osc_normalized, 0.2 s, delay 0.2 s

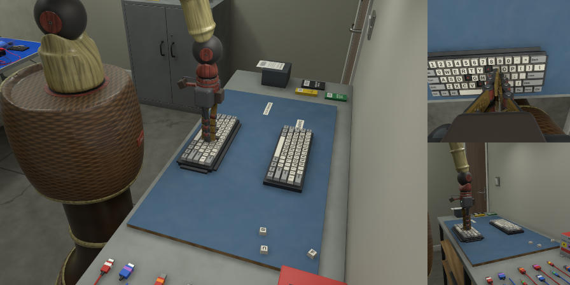R 417 15 60, 0 -1 -100, -24 -97 1, 0. Base. Camera 531 -876 657, -9 82 -57, 99 11 0

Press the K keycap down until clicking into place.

[0.002, -0.006, -0.009, 0.000, 0.000, 0.000, 1.00, 0.000, 0.000, 0.000]
